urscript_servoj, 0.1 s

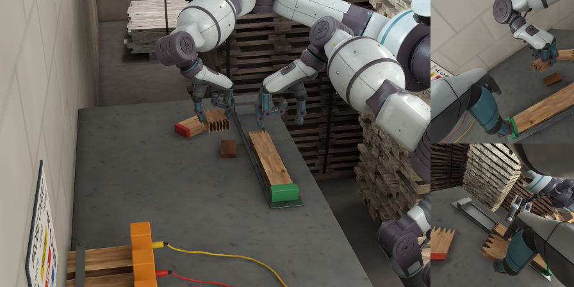R joints -26 130 59 89 132 -108 -134, 677 -353 128, 2 -1 -100, -98 19 -2, 33, tips 21 22 153, 21 94 155, 9 56 79. L joints 134 26 -75 122 69 -93 75, 619 -99 209, 0 0 -100, -95 32 0, 53, tips 21 -8 153, 21 -107 155, 9 -54 93. Torso joints 263. Base. Camera 1465 1205 985, -40 -78 -48, -89 46 -2
servoj([-0.4507, 2.2638, 1.0379, 1.5520, 2.3054, -1.8847, -2.3412]) # right
rq_move(185) # right
set_thumb([0.021, 0.022, 0.153]) # right
set_index([0.021, 0.094, 0.155]) # right
set_middle([0.009, 0.056, 0.079]) # right
servoj([2.3347, 0.4513, -1.3102, 2.1260, 1.1967, -1.6282, 1.3090]) # left
rq_move(142) # left
set_thumb([0.021, -0.008, 0.153]) # left
set_index([0.021, -0.107, 0.155]) # left
set_middle([0.009, -0.054, 0.093]) # left
set_torso([0.263])
set_base([0.000, 0.000, 0.0000])

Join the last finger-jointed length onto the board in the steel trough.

servoj([-0.4038, 2.1305, 1.0422, 1.7039, 2.3120, -1.8856, -2.2410]) # right
rq_move(217) # right
set_thumb([0.023, 0.046, 0.149]) # right
set_index([0.025, 0.070, 0.150]) # right
servoj([2.3358, 0.4508, -1.3103, 2.1258, 1.1968, -1.6295, 1.3090]) # left
set_thumb([0.021, -0.007, 0.153]) # left
set_base([0.000, 0.000, 0.0005])
